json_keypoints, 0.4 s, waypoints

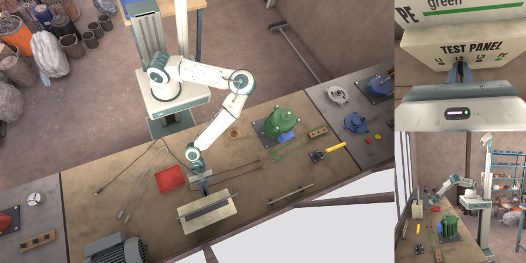R 620 10 86, 76 0 -65, 0 -100 1, 12. Base. Camera 690 -76 1044, -37 16 -92, 35 94 2
{"arm": {"points": [528.5, 10.4, 164.1, 619.5, 25.8, 85.8, 619.6, -6.0, 86.1]}, "base": [0.0, 0.0, 0.000]}

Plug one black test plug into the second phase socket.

{"arm": {"points": [541.5, 10.9, 162.4, 633.9, 20.6, 85.8, 634.0, 0.6, 85.9]}}
